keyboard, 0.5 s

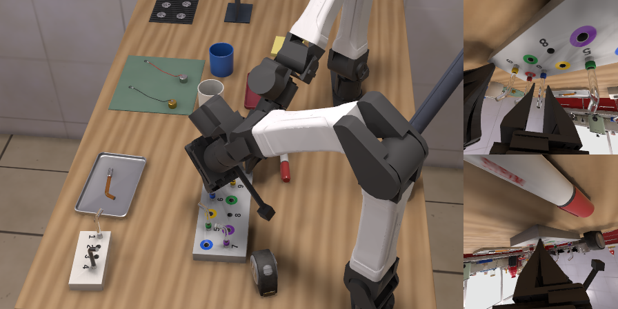R 24 997 942, -48 68 -56, 76 0 -65, 0. L -48 969 870, -37 79 49, -79 1 -62, 22. Camera 1832, -1 71 70, 100 1 0

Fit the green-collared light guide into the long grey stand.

L> d10 r23 s8 l1
